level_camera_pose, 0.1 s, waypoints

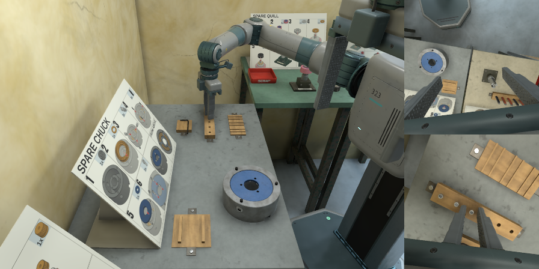R 27 614 970, 1 100 0, 36 0 -93, 24. L 221 234 342, 0 100 0, 32 0 -95, 128. Base. Camera 648, 0 59 80, 100 0 0
R507654493501600500536500407024 L555558336500600500532500405128 B500500500

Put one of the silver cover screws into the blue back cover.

R507653493501600500535500406024 L555558335500600500532500405128
